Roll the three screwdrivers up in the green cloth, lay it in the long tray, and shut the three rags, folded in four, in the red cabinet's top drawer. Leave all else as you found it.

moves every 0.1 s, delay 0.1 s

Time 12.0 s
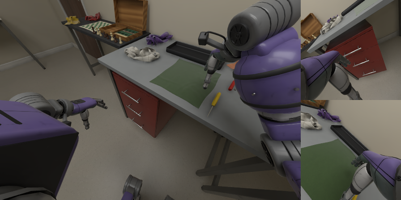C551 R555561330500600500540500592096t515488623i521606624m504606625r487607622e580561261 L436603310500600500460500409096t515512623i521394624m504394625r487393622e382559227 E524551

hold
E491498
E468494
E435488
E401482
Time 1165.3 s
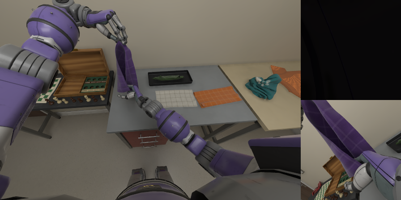C555 R458608340403521510511500599027t515526624i524567625m506567625r490540566e555602258 L472547356564575484427566519000t516461625i522451625m506452625r489457556e424540301 E495555

R509497502
R511496502
R512496501
R511496501
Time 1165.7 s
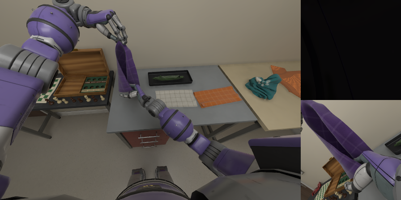C555 R462607340403521510511500599027t515526624i524567625m506567625r490540566e559602258 L472547356564575484427566519000t516461625i522451625m506452625r489457556e424540301 E495555

R509497501
R507497502
hold
hold
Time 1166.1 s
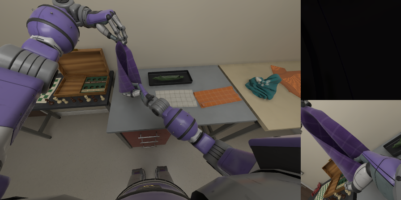C555 R466606341403521510511500599027t515526624i524567625m506567625r490540566e562601259 L472547356564575484427566519000t516461625i522451625m506452625r489457556e424540301 E495555

hold
hold
hold
hold
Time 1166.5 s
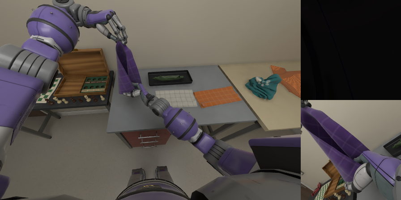C555 R466606341403521510511500599027t515526624i524567625m506567625r490540566e563601259 L472547356564575484427566519000t516461625i522451625m506452625r489457556e424540301 E495555

hold
hold
hold
hold
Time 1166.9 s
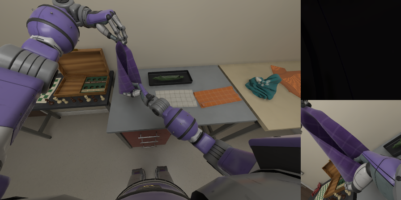C555 R466606341403521510511500599027t515526624i524567625m506567625r490540566e563601259 L472547356564575484427566519000t516461625i522451625m506452625r489457556e424540301 E495555

hold
hold
hold
hold
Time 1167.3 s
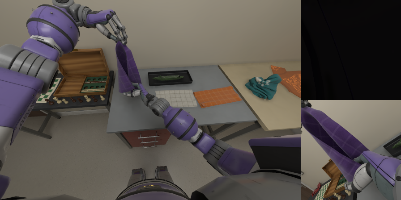C555 R466606341403521510511500599027t515526624i524567625m506567625r490540566e563601259 L472547356564575484427566519000t516461625i522451625m506452625r489457556e424540301 E495555

hold
R500500503
R500500507
R500500509
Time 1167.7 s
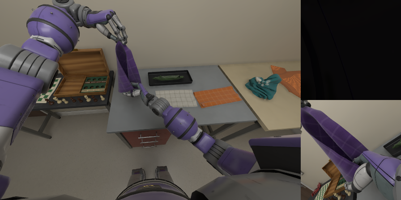C555 R466606342403521510511500599027t515526624i524567625m506567625r490540566e563601259 L472547356564575484427566519000t516461625i522451625m506452625r489457556e424540301 E495555

R499500508
R499500508
R500500508
R500500505
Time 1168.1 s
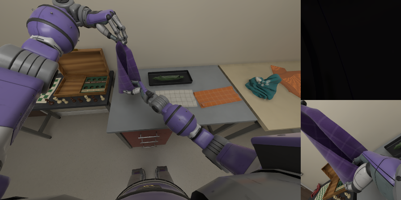C555 R466606345403521510510500599027t515526624i524567625m506567625r490540566e562599263 L472547356564575484427566519000t516461625i522451625m506452625r489457556e424540301 E495555

hold
hold
hold
hold
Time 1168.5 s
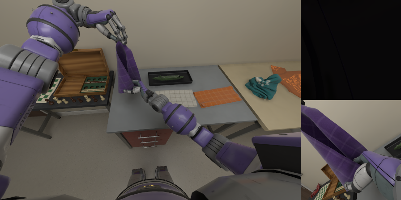C555 R466606346403521510511500599027t515526624i524567625m506567625r490540566e562599264 L472547356564575484427566519000t516461625i522451625m506452625r489457556e424540301 E495555

hold
hold
hold
hold
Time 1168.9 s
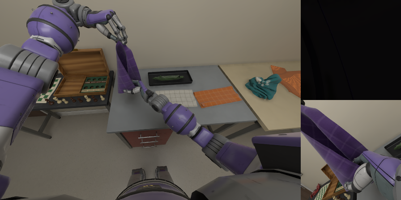C555 R466606346403521510511500599027t515526624i524567625m506567625r490540566e562599264 L472547356564575484427566519000t516461625i522451625m506452625r489457556e424540301 E495555

hold
hold
hold
hold
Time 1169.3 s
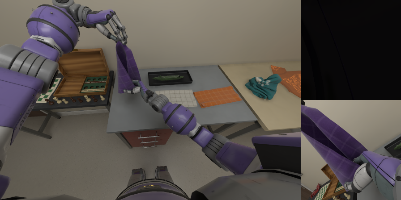C555 R466606346403521510511500599027t515526624i524567625m506567625r490540566e562599264 L472547356564575484427566519000t516461625i522451625m506452625r489457556e424540301 E495555

hold
hold
hold
hold
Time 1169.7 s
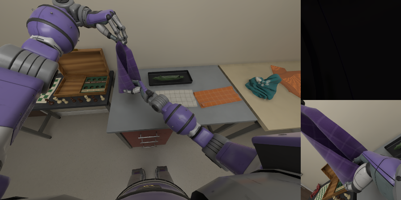C555 R466606346403521510511500599027t515526624i524567625m506567625r490540566e562599264 L472547356564575484427566519000t516461625i522451625m506452625r489457556e424540301 E495555

R505498501
R509497501
R512496502
R512496501
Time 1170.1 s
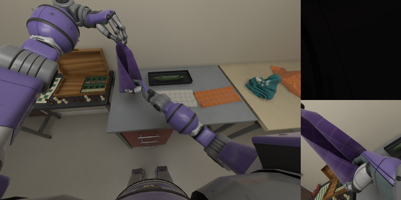C555 R468605346403521510511500599027t515526624i524567625m506567625r490540566e564599264 L472547356564575484427566519000t516461625i522451625m506452625r489457556e424540301 E495555

R511496501
R510497501
R506497501
hold
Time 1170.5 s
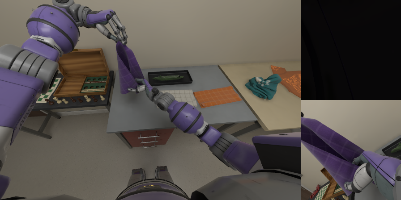C555 R473603347403521510511500599027t515526624i524567625m506567625r490540566e568597264 L472547356564575484427566519000t516461625i522451625m506452625r489457556e424540301 E495555

R500500500
hold
hold
hold
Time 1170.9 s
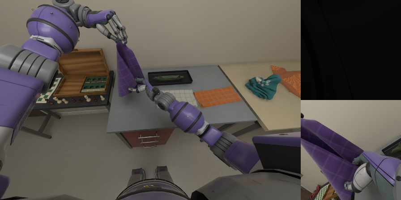C555 R473603347403521510511500599027t515526624i524567625m506567625r490540566e569597264 L472547356564575484427566519000t516461625i522451625m506452625r489457556e424540301 E495555

hold
hold
hold
hold
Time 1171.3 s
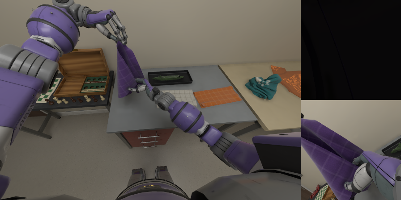C555 R473603347403521510511500599027t515526624i524567625m506567625r490540566e569597264 L472547356564575484427566519000t516461625i522451625m506452625r489457556e424540301 E495555

hold
hold
hold
hold
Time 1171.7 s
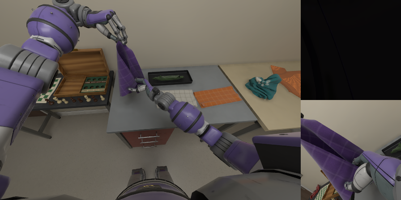C555 R473603347403521510511500599027t515526624i524567625m506567625r490540566e569597264 L472547356564575484427566519000t516461625i522451625m506452625r489457556e424540301 E495555

hold
R501500500
R503500502
R505499503
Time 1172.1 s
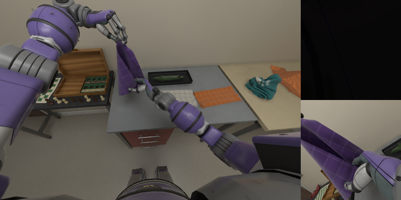C555 R473603347403521510511500599027t515526624i524567625m506567625r490540566e569597264 L472547356564575484427566519000t516461625i522451625m506452625r489457556e424540301 E495555

R507499504
R507499503
R506499503
R505498503
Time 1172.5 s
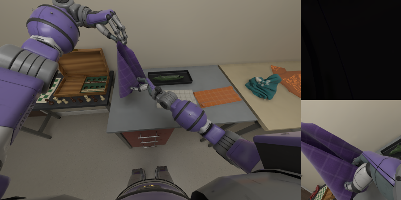C555 R476603348403521510511500599027t515526624i524567625m506567625r490540566e571596266 L472547356564575484427566519000t516461625i522451625m506452625r489457556e424540301 E495555

R504499503
hold
hold
hold
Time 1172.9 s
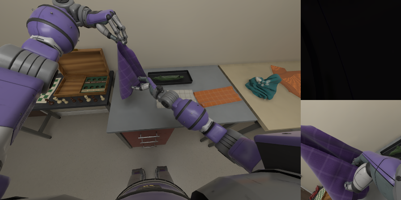C555 R477603349403521510511500599027t515526624i524567625m506567625r490540566e573595267 L472547356564575484427566519000t516461625i522451625m506452625r489457556e424540301 E495555

hold
hold
R500500499
hold
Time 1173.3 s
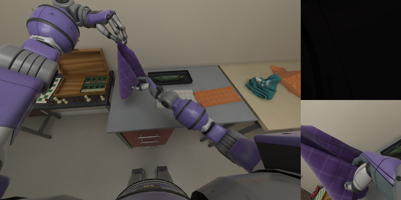C555 R477603349403521510511500599027t515526624i524567625m506567625r490540566e573595267 L472547356564575484427566519000t516461625i522451625m506452625r489457556e424540301 E495555

hold
hold
hold
hold
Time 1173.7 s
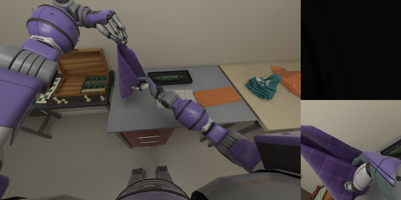C555 R477603349403521510511500599027t515526624i524567625m506567625r490540566e573595266 L472547356564575484427566519000t516461625i522451625m506452625r489457556e424540301 E495555

hold
hold
hold
hold
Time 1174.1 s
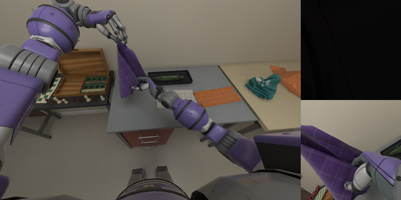C555 R477603349403521510511500599027t515526624i524567625m506567625r490540566e573595266 L472547356564575484427566519000t516461625i522451625m506452625r489457556e424540301 E495555

hold
hold
hold
hold
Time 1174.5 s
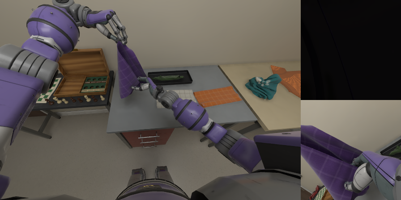C555 R477603349403521510511500599027t515526624i524567625m506567625r490540566e573595266 L472547356564575484427566519000t516461625i522451625m506452625r489457556e424540301 E495555

hold
hold
Rt500504500i500495500m500496500
hold
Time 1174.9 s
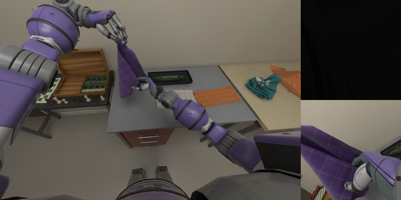C555 R477603349403521510511500599026t515526624i524567625m506567625r490540566e573595266 L472547356564575484427566519000t516461625i522451625m506452625r489457556e424540301 E495555

Rt500504500i500494500m500495500
Rt500503500i500494500m500495500
Rt500503500i500494500
Rt499503500i500494500m500495500
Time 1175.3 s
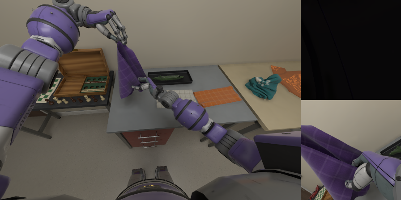C555 R477603349403521510511500599014t516531624i524559626m506561625r490540566e573595266 L472547356564575484427566519000t516461625i522451625m506452625r489457556e424540301 E495555

Rt499504500i500494499m500495500
Rt500504500i500494499m500495500
Rt500504500i500495500m500495500
Rt500504500i500496500m500495500
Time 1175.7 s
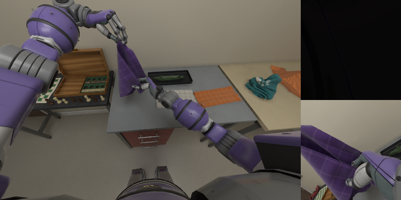C555 R477603349403521510511500599003t515536624i524552625m506555625r490540566e573595266 L472547356564575484427566519000t516461625i522451625m506452625r489457556e424540301 E495555

Rt500504500i500495499m500495500
Rt500504500m500495500
Rt500506500m500495500
Rt500507500
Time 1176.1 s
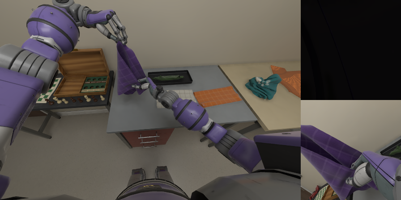C555 R477603349403521510511500599000t515537625i525549625m507550626r490540566e573595266 L472547356564575484427566519000t516461625i522451625m506452625r489457556e424540301 E495555

Rt501509497i498496498m499495497
Rt502520492i496491496m498489494r500500498
Rt503530487i494486494m498484491r500500497
Rt504532485i494485493m498483490r500500497
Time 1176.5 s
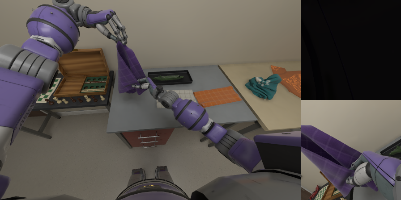C555 R477603349403521510511500599000t514539625i524548625m505549626r490540565e573595266 L472547356564575484427566519000t516461625i522451625m506452625r489457556e424540301 E495555

Rr500500497
Ri493488494r500500497
Rr500500497
Rr500500497
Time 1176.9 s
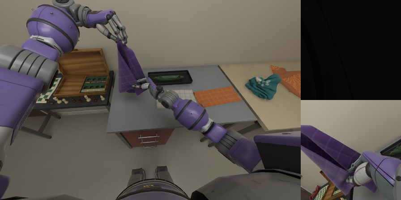C555 R477603349403521510511500599000t514540625i525547625m507549626r490540561e573595266 L472547356564575484427566519000t516461625i522451625m506452625r489457556e424540301 E495555

Rr500501497
hold
Rr500501498
Rr500501498
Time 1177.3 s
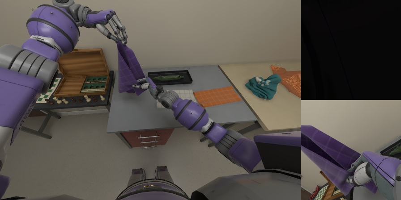C555 R477603349403521510511500599000t514540625i525547625m507549626r490541558e573595266 L472547356564575484427566519000t516461625i522451625m506452625r489457556e424540301 E495555

hold
Rr500501499
Rr500501500
hold
R502500500501500499500 L500501500499498500500
R507499501502500496500 L499501499499495500500
R513497501504500493500e514493502 L497502499498491499500
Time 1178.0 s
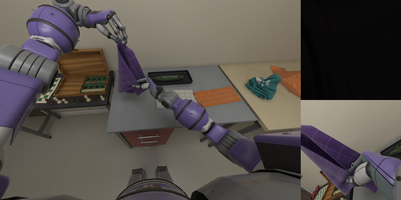C555 R477602349403521510511500599000t514540625i525547625m507549626r490543556e573595266 L472548356564575484427566518000t516461625i522451625m506452625r489457556e424541300 E495555

R517494502505500491500e517491503 L497502498497488499500
R519494502505501491500e518491502 L497503497497487499500
R520494502505501490500e518491502 L496503496497487499500e474516480
R519494501504500489500e517490502 L496503497497487499500
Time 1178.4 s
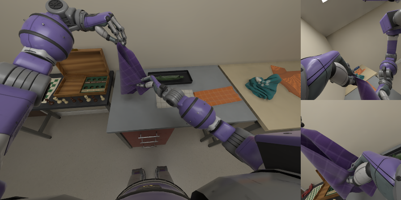C555 R484601350406532513511492599000t514540625i525547625m507549626r490543556e580591267 L471549355567574492426567504000t516461625i522451625m506452625r489457556e415549294 E495555

R519492502505500490500e516489502 L497502497497487499500
R518493502505500490500 L497503497497487499500
R518491502505500490500 L497502497497486499500
R517492501505501490500 L497503497497487499500
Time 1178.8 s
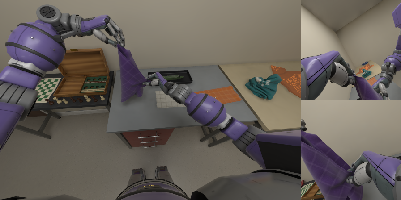C555 R492599351412545516509484598000t514540625i525547625m507549626r490543556e587587268 L470550354568574502427567486000t516461625i522451625m506452625r489457556e405554286 E495555

R517490501505501489500 L497503497497487499500
R516489501505500489500 L497502497497486499500
R516487502505500490500 L497502497497486500500
R515487501505500490500 L497503497497486500500
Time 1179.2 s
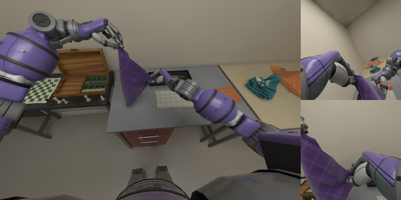C555 R500595351420557520507476597000t514540625i525547625m507549626r490543556e593582268 L469551354567573512432567469000t517461625i522451625m506452625r489457556e398557278 E495555

R514486501505500489500 L497503497497487499500m499513492
R513486501505501489500 L497503497497487499500
R512485501505501490500 L498503497497487500500
R511484501505500490500 L498503497497487500500
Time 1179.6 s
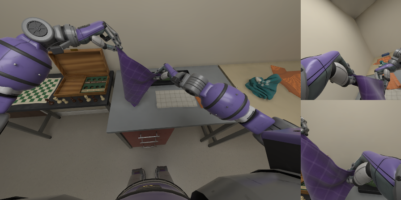C555 R507590352430567525503468595000t514540625i525547625m507549626r490543556e598577270 L467552353564574522441565453000t517461625i522451625m506453625r489457556e392557270 E495555

R511483501505500490500 L497503498497487499500e485487486
R510483501505500490500 L497503498497486499500
R509482501505501489500 L497502497497486500500
R507481500505501489500e505484509 L498501496497487500500
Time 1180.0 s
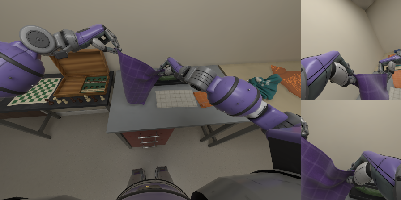C555 R512583352441574531498461592000t514540625i525548625m507549626r490543556e601571272 L466553352559575531452563439000t517461625i522451625m505454625r489457556e386552264 E495555

R507481500505500489500 L498502497497487499500
R506480501505500490500 L498503498497487499500
R504481500504500490500 L498504498497486500500
R504480500504501490500 L498502498497486500500
